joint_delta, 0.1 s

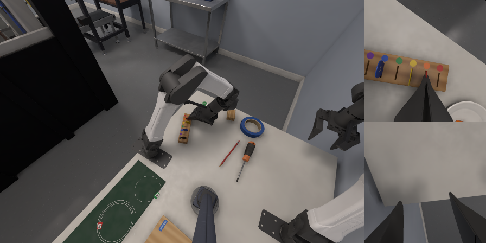R joints 0 24 74 81 89 1, 397 -297 127, 2 1 -100, 1 100 1, 75. L joints 33 26 103 74 107 -34, 299 231 38, -16 46 -87, 94 33 0, 1. Camera -98 37 635, 49 29 -82, 51 -86 0

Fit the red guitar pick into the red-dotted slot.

L500500500500500500499
